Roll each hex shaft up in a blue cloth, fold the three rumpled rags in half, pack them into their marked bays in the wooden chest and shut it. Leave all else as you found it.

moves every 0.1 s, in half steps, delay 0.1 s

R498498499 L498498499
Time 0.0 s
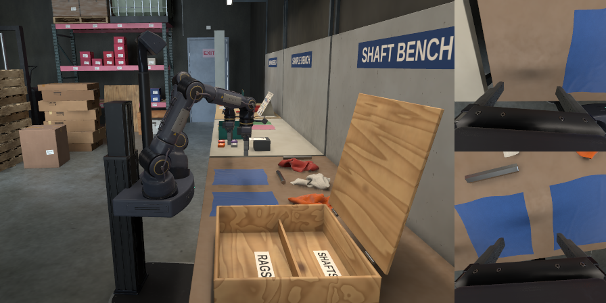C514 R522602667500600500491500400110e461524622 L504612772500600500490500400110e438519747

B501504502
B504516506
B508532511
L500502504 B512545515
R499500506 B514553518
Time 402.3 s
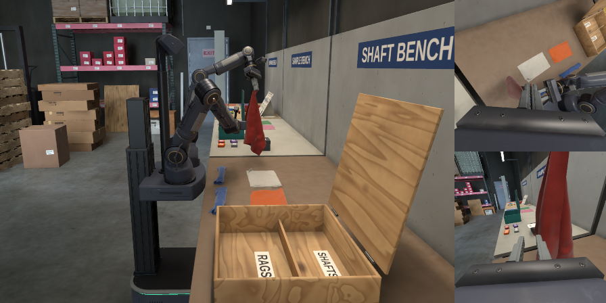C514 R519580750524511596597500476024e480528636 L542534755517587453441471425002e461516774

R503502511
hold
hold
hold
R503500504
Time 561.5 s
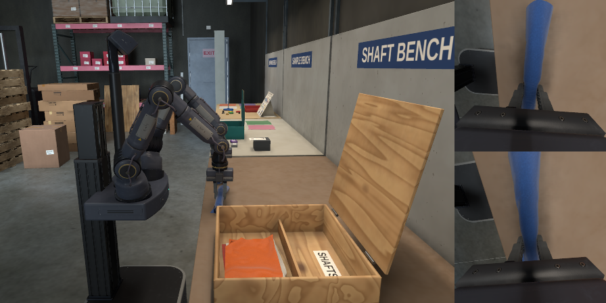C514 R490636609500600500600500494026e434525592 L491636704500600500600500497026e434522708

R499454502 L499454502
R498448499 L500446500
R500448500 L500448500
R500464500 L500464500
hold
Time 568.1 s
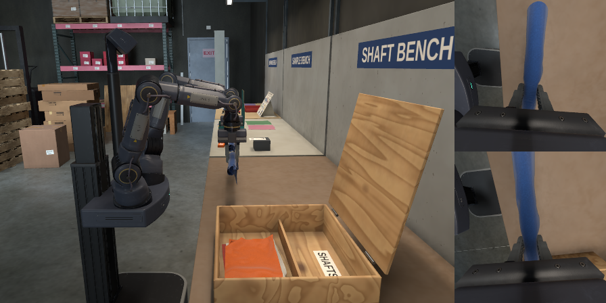C514 R503593591500600500600500497026e428520574 L505593687500600500600500497026e428518695

B501496500
B501495500
B501493500
B502492500
B502492500
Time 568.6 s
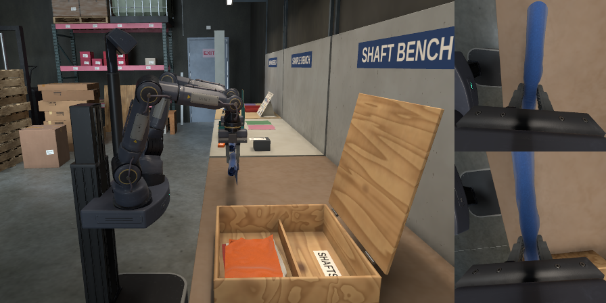C514 R504593588500600500600500497026e428520571 L506593684500600500600500497026e429518691

B502491500
B502490500
B503489500
B503489500
B503489500
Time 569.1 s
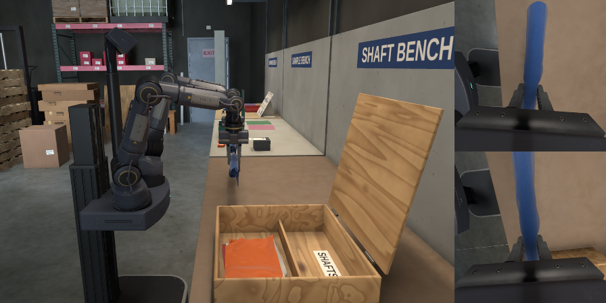C514 R505593583500600500600500497026e430520565 L507593678500600500600500497026e430518686

B502490500
B502490500
B502491500
B502491500
B502492500
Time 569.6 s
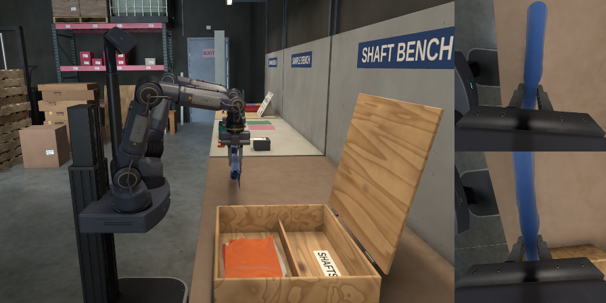C514 R506593578500600500600500497026e431520560 L508593673500600500600500497026e431518681

B502493500
B501495500
B501496500
hold
hold
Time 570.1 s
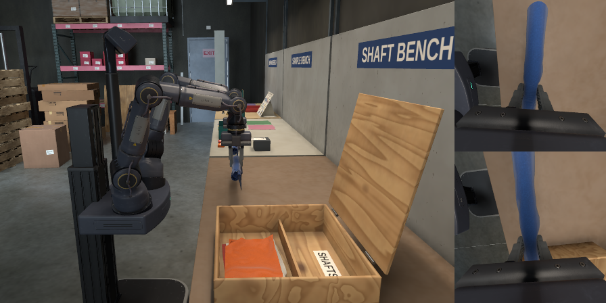C514 R507593575500600500600500497026e431520558 L508593671500600500600500497026e431518679

B500499500
B500498500
B501497500
B501496500
B501494500
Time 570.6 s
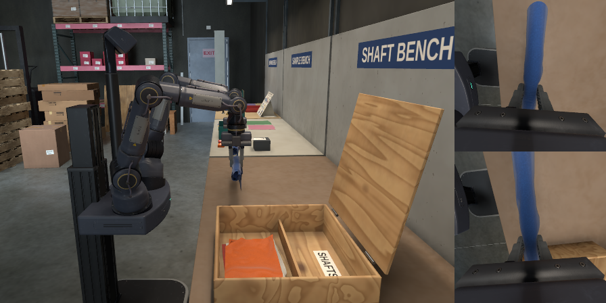C514 R507593574500600500600500497026e431520557 L509593670500600500600500497026e432518677

B501493500
B502492500
B502492500
B502491500
B503490500
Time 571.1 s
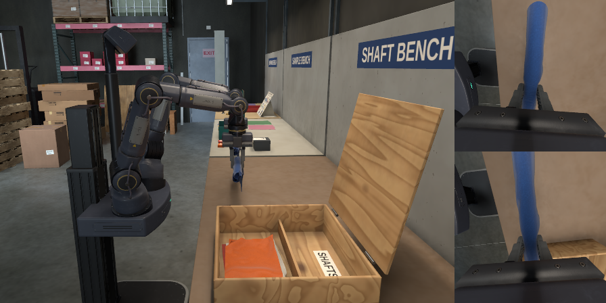C514 R508593570500600500600500497026e432520553 L510593666500600500600500497026e432518673

B503489500
B503489500
B502489500
B502490500
B502490500
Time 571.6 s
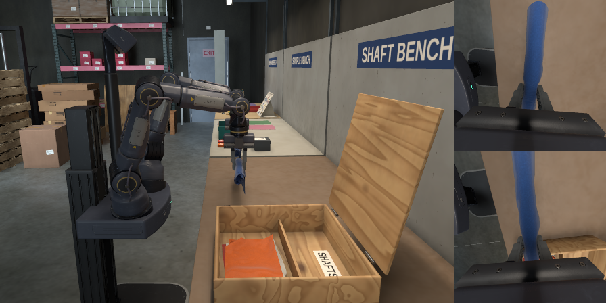C514 R509593564500600500600500497026e433520547 L511593660500600500600500497026e434518668

B503490500
B502491500
B502492500
B502493500
B502493500
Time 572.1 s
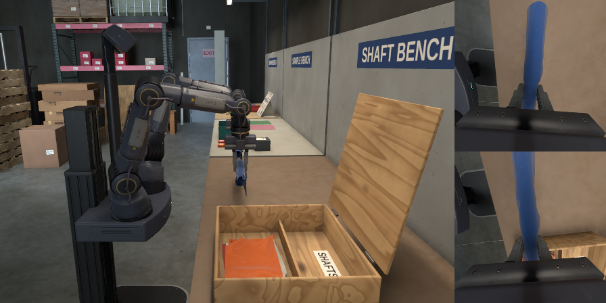C514 R510593560500600500600500497026e434520542 L512593656501600500600499497026e435518663

B501495500
B501496500
hold
L497496501
B500499500
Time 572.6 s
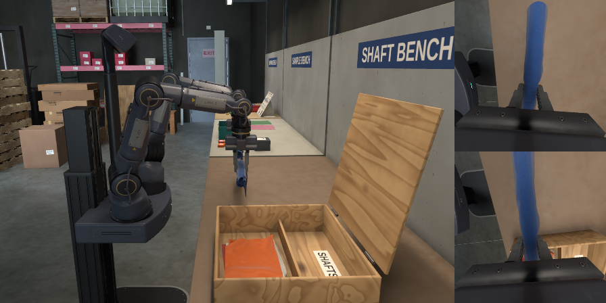C514 R510593558500600500600500497026e435520541 L512593654500600500600500497026e435518662

B500498500
B500497500
B501496500
B502495500
B502493500
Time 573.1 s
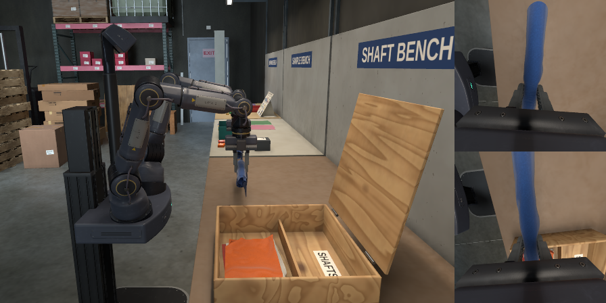C514 R511593556500600500600500497026e435520539 L512593652500600500600500497026e435518660

B502492500
B502491500
B502491500
B502490500
B502490500
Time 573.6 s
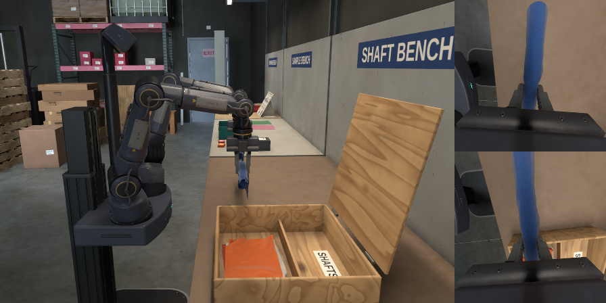C514 R512593552500600500600500497026e436520534 L513593647500600500600500497026e436518655

B502490500
B503489500
B503489500
B502489500
B502491500
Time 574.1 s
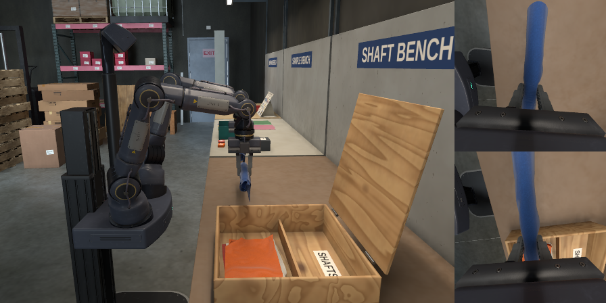C514 R513593546500600500600500497026e437520529 L515593642500600500600500497026e438518650

B502491500
B502492500
B502492500
B502493500
B501494500
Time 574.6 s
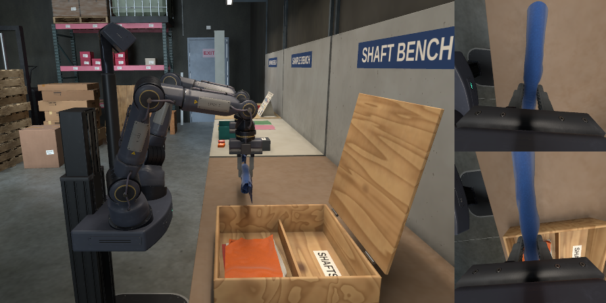C514 R514593542500600500600500497026e438520525 L515593638500600500600500497026e438518645

B501496500
hold
B500499500
hold
B500498500
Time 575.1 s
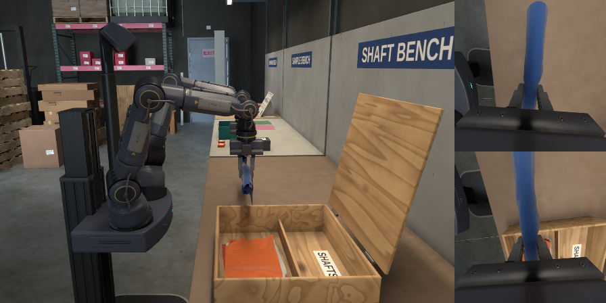C514 R514593541500600500600500497026e438520523 L516593636500600500600500497026e439518644

B501497500
B501496500
B502495500
B502493500
B502492500
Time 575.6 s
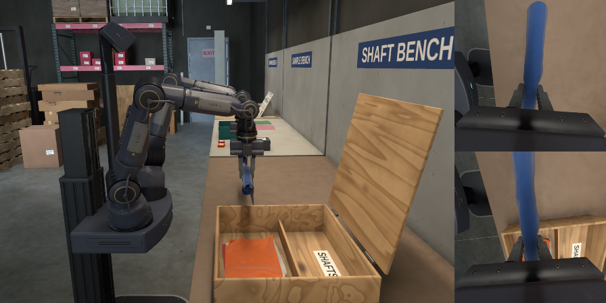C514 R515593539500600500600500497026e439520521 L516593634500600500600500497026e439518642

B502491500
B502491500
B502490500
B502490500
B503489500
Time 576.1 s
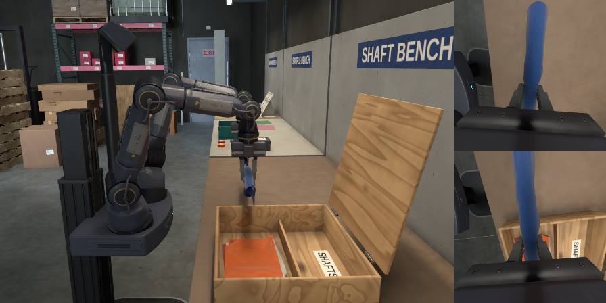C514 R515593534500600500600500497026e440520516 L517593629500600500600500497026e440518637

B503490500
B502490500
B502490500
B502490500
B502491500
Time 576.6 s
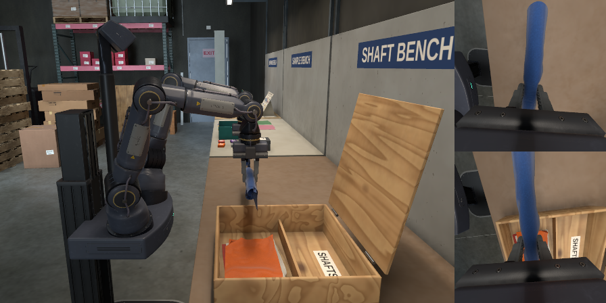C514 R517593528500600500600500497026e441520511 L518593624500600500600499497026e441518632

B502492500
B502493500
B502494500
B501495500
B501496500
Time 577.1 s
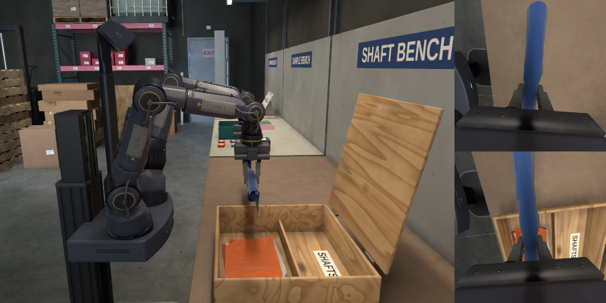C514 R517593525500600500600500497026e442520507 L519593620500600500600500497026e442518628

hold
hold
B500499500
B500498500
B501497500
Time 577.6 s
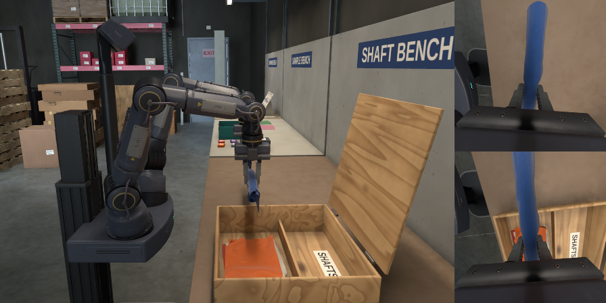C514 R518593524500600500600500497026e442520506 L519593619500600500600500497026e442518627

B501495500
B501494500
B501493500
B502492499
B502491500
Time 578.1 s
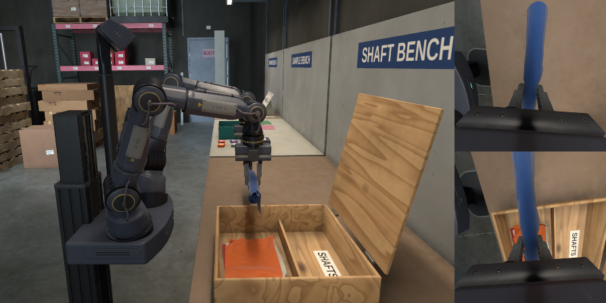C514 R518593521500600500600500497026e443520503 L520593616500600500600500497026e443518624

B502491500
B503490500
B503489500
B503489500
B502489500
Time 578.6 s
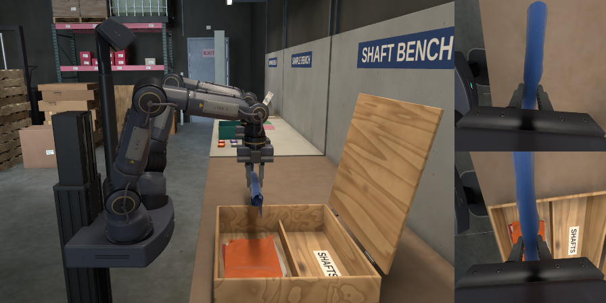C514 R519593515500600500600500497026e444520498 L521593611500600500600500497026e444518619

B502490500
B502490500
B503490500
B502491500
B502491500
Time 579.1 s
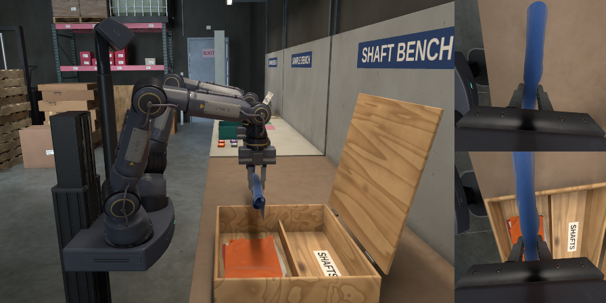C514 R521593510500600500600500497026e445520493 L522593605500600500600500497026e445518613

B502492500
B502493500
B501495500
B501496500
B501497500
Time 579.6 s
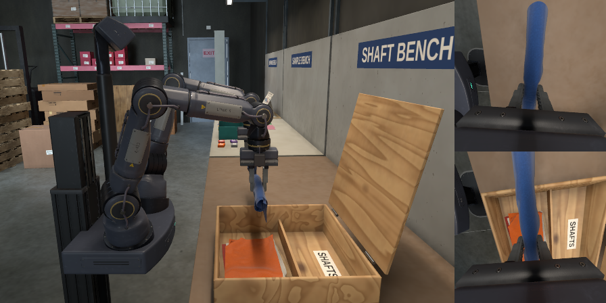C514 R521593507500600500600500497026e446520489 L523593602500600500600500497026e446518610

hold
hold
B500499500
B500497500
B501496500
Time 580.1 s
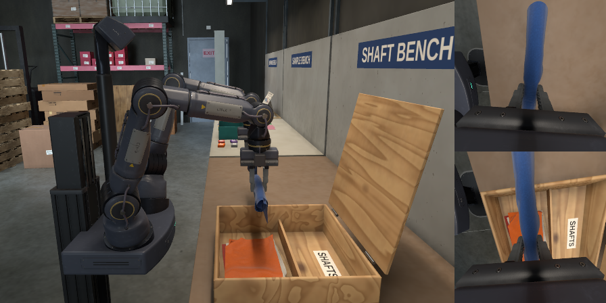C514 R521593506500600500600500497026e446520488 L523593602500600500600500497026e446518609

B501495500
B501494500
B502493500
B502492500
B502491500
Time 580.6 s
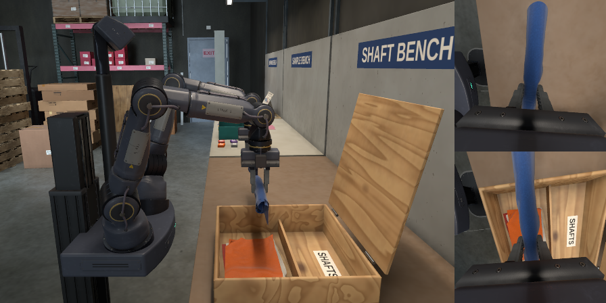C514 R522593503500600500600500497026e446520485 L524593598500600500600500497026e447518606

B502490500
B503489500
B503489500
B503489500
B502490500
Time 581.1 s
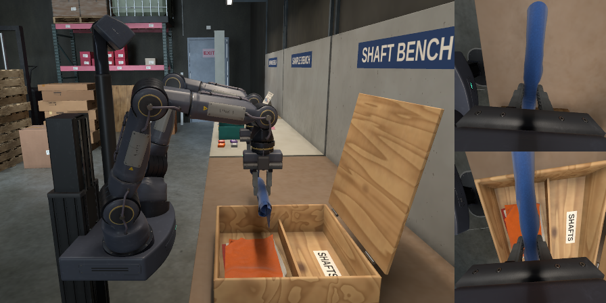C514 R523593497500600500600500497026e448520480 L525593593500600500600500497026e448518600

B502490500
B502490500
B502490500
B502492500
B502493500
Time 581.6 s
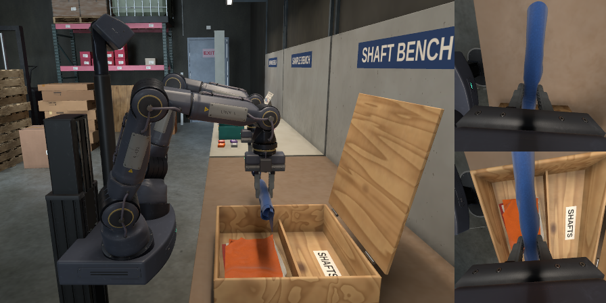C514 R524593492500600500600500497026e449520475 L526593587500600500600500497026e449518595

B502494500
B501494500
B501495500
hold
hold
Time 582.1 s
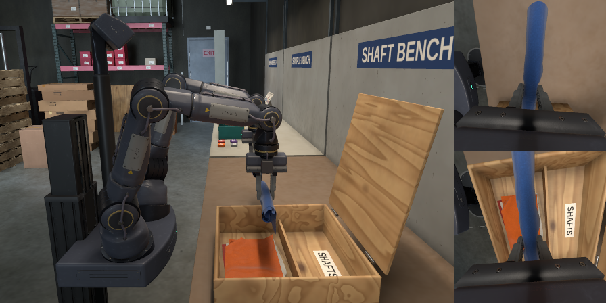C514 R525593489500600500600500497026e449520472 L527593585500600500600500497026e450518593

B500499500
hold
B501497500
B501496500
B501494500
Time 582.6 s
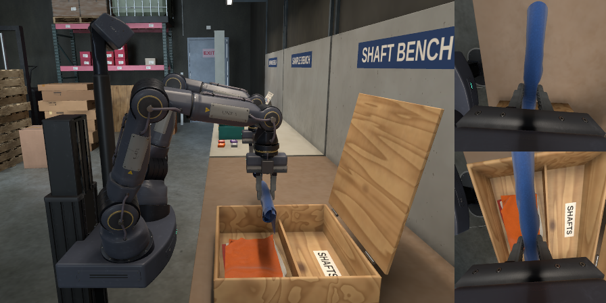C514 R525593488500600500600500497026e449520471 L527593584500600500600500497026e450518592

B502493500
B502492500
B502492500
B502491500
B502490500
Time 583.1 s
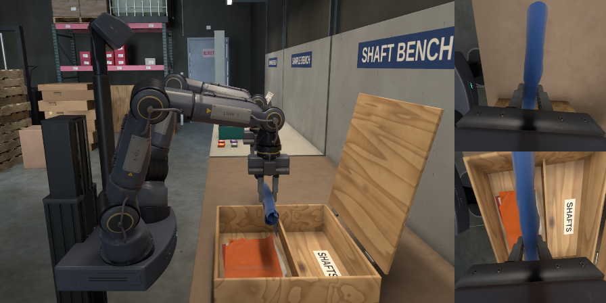C514 R526593484500600500600500497026e450520467 L528593580500600500600500497026e451518588

B503489500
B503489500
B503490500
B502490500
B502490500
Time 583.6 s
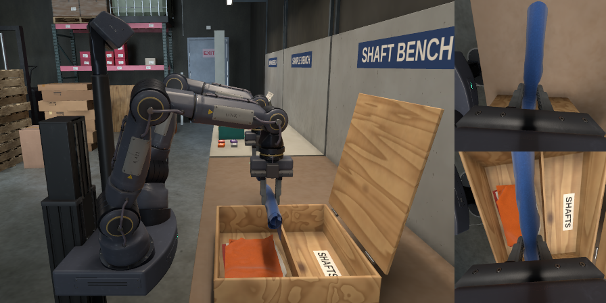C514 R527593479500600500600500497026e452520461 L529593574500600500600500497026e452518582

B502490500
B502491500
B502492500
B502493500
B501494500
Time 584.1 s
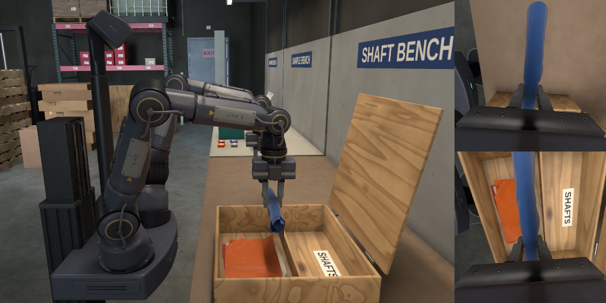C514 R528593474500600500600500497026e452520457 L530593570500600500600500497026e453518578

B501495500
hold
B501498500
hold
B501497500
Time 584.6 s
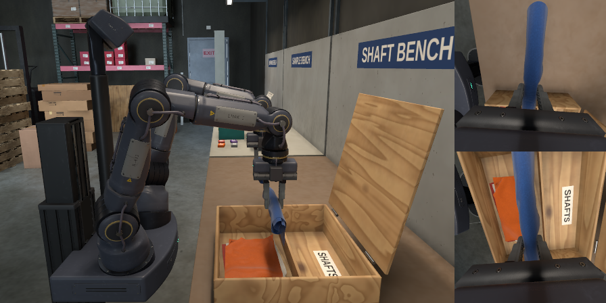C514 R528593473500600500600500497026e453520455 L530593568500600500600500497026e453518576

B501495500
B502491500
B503488500
B503486500
B503485500
